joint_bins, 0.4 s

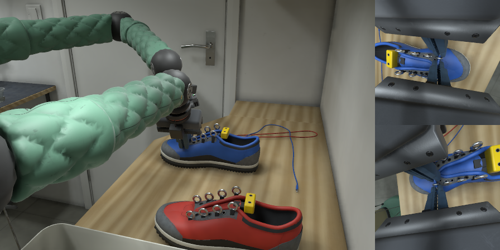R joints 90 20 -96 101 91 -56 -7, 723 191 74, 3 47 -88, 100 -6 0, 4. L joints 94 60 -100 120 -101 62 -38, 724 227 81, 30 -25 -92, -93 14 -34, 4. Torso joints 554. Base. Camera 862 -610 467, -15 91 -38, 99 15 -1

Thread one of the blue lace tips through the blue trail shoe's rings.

128 128 128 128 128 128 128 1 127 129 128 128 129 126 127 45 128 128 128 128
